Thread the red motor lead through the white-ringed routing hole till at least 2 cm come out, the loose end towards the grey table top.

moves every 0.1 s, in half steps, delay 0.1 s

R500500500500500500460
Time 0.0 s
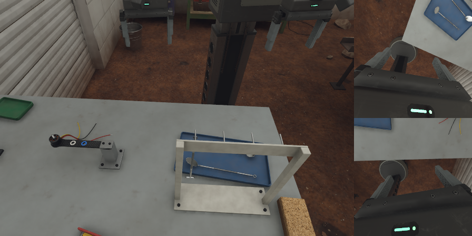C547 R483576400500600500401500485110e446491447 L580570387500600500401500485110e630477427

R489500491500504500460e504494500
R473500478500510500460e510486499
R449502457500520500460e510488493
R428504440500530500460
R414506429500538500460
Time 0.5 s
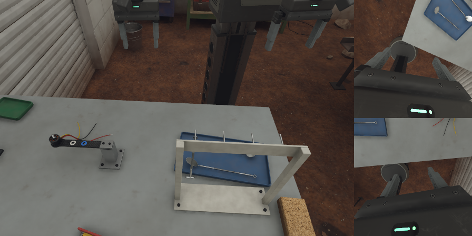C547 R474576392501600500400501498060e448490446 L580570387500600500401500485110e629477427

R407506425500542502460
R409508425498546502473
R411508425498550502500
R414510427498554502500
R414514429500562502500
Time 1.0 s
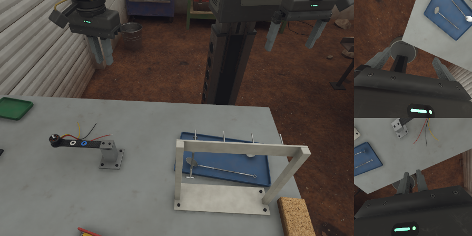C547 R453578376500600500406500533019e450492438 L580570387500600500401500485110e629477427

R424518436500566502500
R437520446498568502500
R458518462498562502500
R475516479498552500500
R489512491498538500500
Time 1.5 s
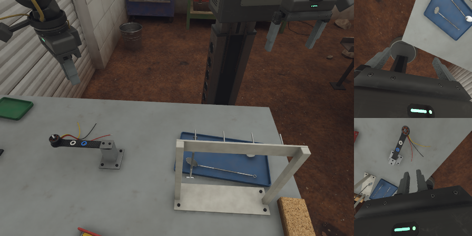C547 R437582362500600501437499578019e455499422 L580571387500600500401500485110e629477427

R496508496498526500500
R500504498500516502500
R500502500
R502500500500502500500
hold
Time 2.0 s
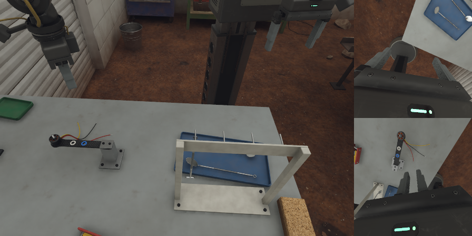C547 R436584362500600500451499587019e455501421 L580570387500600500401500485110e629477427

hold
hold
R500504500 L500502500
R500510500e500510500 L500510500e500510500
R500520500e500522502 L500522500e500522502
R500532500e500534502 L502532502e500534502
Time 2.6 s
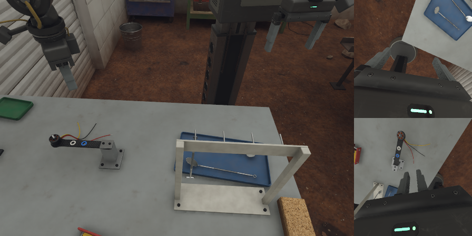C547 R436585362500600500451500587019e455502421 L580572387500600500401500485110e629478427

R500542500e500542500 L502540500e502542500
R500550500e498548500 L500550500e500548498
R500556500e496550500 L500556500e500550496
R502552500e498546500 L500552500e500548496
R500546502e498544502 L500546500e500544498
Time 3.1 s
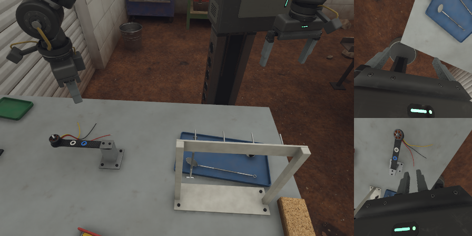C547 R436598362500600500451500587019e455513421 L580584387500600500401500485110e629488427

R500538502e500542502 L500540502e500542502
R500540500e500544500 L502540502e500542502
R502542500e500544500 L502544502e500544500
R502544500e500544500 L502544500e500544500
R500544500e500542502 L500544500e500544500
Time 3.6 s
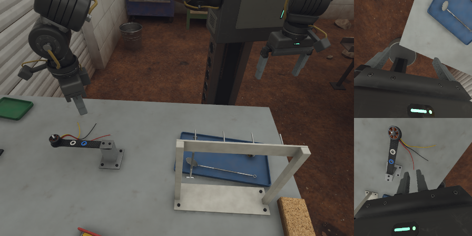C547 R437610362500600500451500587019e454526421 L580596387500600500401500485110e629502426

R500542500e500542500 L500542500e500544500
R500542500e500544500 L500544500e500544500
R500540500e500542500 L500540500e500542502
R500542500e500544502 L500542500e500544500
R502542500e500544502 L500542500e500544500
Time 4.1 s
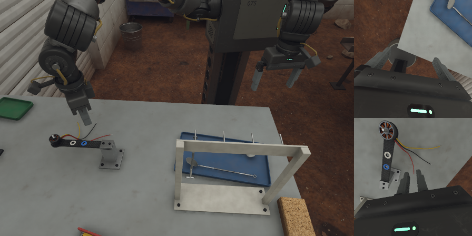C547 R436619362500600500451500587019e455535421 L580606387500600500401500485110e629510426

R502546500e498546500 L500546502e500546500
R500544500e500544500 L502544502e500542500
R500542502e500542500 L500542500e500542500
R500540502e500542502 L500540500e500542500
R500540500e500542502 L500542500e500544500
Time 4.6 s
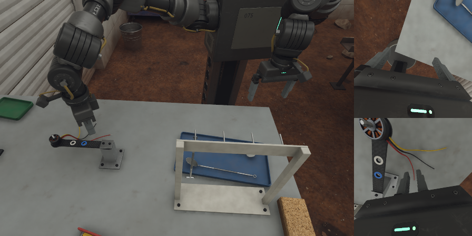C547 R436632362500600500451500587019e454548421 L580618387500600500401500485110e629524426

R500540500e500542500 L502542500e500542502
R500536500e502540500 L502536500e500540504
R502526500e504532502 L500526502e500534506
R500514500e502522500 L500514502
Re502506500
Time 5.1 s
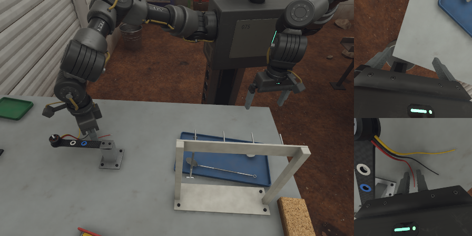C547 R436639362500600500451500587019e455556421 L580626388500600500401500485110e629532427

hold
hold
hold
R500504500500500500496
R500506498
R500508496
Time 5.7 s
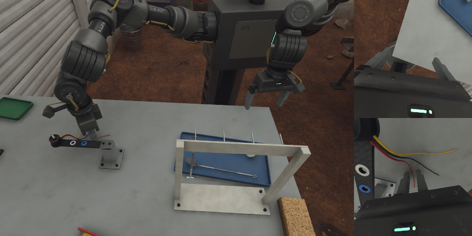C547 R436640362500600500451500587019e455557421 L580626388500600500401500485110e630533427

R500508496
R500506498
R500506500
R500506500
R500500500
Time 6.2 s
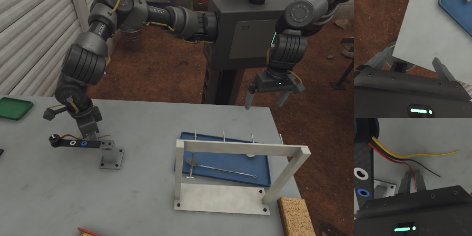C547 R436641361500600500451500587015e455558420 L580626388500600500401500485110e630533427

hold
hold
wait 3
R500500500500500500485
hold
R500500502
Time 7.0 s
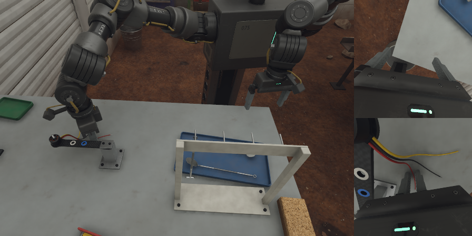C547 R436641361500600500451500587015e455558420 L580626388500600500401500485110e630533427

hold
hold
R500500500
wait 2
R500482500500496500500
R500464498500492500500
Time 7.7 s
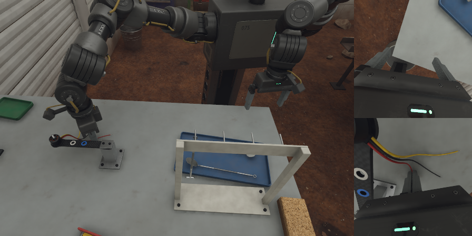C547 R436641361500600500451500587001e455558420 L580626388500600500401500485110e630533427

R500438496498486502500
R496422492496482504500
R491412486491482513500
R487416479483488523500
R482422467476494533500
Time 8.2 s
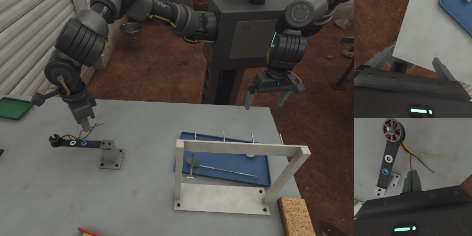C547 R434622358492599493440500580001e460547423 L580626387500600500401500485110e630533427

R473424456468498542500
R464438440465500546500
R460454430463500548500
R462476436463500548500e481514509
R471490452463500546500e465532512
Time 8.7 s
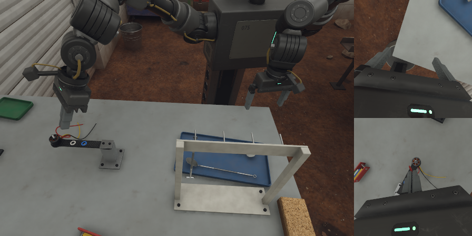C547 R426608344456583466439500579001e459543428 L580626387500600500401500485110e630533427

R482498473466500542500e463534516
R493500490472500536500
R500498498479500525500
R502498500485500517500
R502500500493500510500
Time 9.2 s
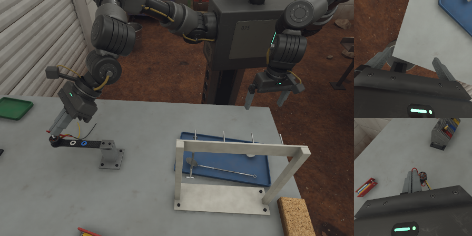C547 R424607340436559451439500579001e454548431 L580626388500600500401500485110e630533427

hold
R500500500
hold
hold
hold
R502500498494498508500e480528501
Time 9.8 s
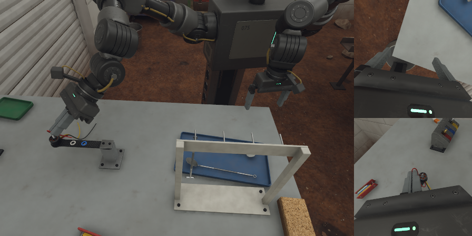C547 R423608340435557450439500579001e454548431 L580626388500600500401500485110e630533427

R502500496489498517500e468554496
R500506496487500519500e467562492
R498506496489500519500e475554491
R500504498491500515500e482546493
R502504500493500510500e486538495
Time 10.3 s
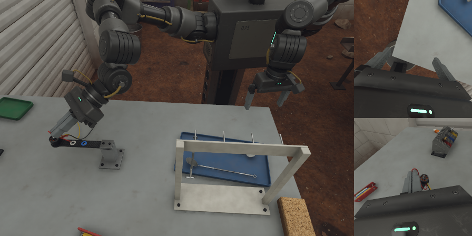C547 R424608339428543445439498579001e447560430 L580626387500600500401500485110e630533427

R502506500e490528495
R502508502e492524494
R504510502e494520496
R506510504e494524496
R508510504e492532494
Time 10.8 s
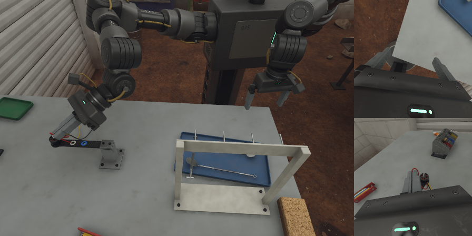C547 R425611340427541445439498579001e445567429 L580626388500600500401500485110e630533427

R506512506e492532494
R506520504506500492500e496514498
R506526506509500485500e502494500
R508524506513500481500e506480502
R510524507513500479500e506480502
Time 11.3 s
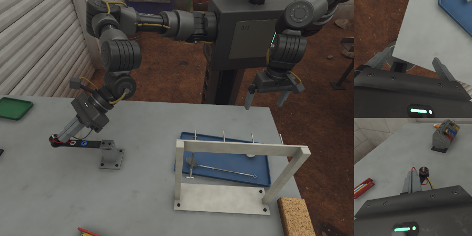C547 R426615341430547447439499579001e444570428 L580626387500600500401500485110e630533427

R510522507513500479500e506480502
R510520507511500481500e506480502
R508510506507500488500
hold
hold
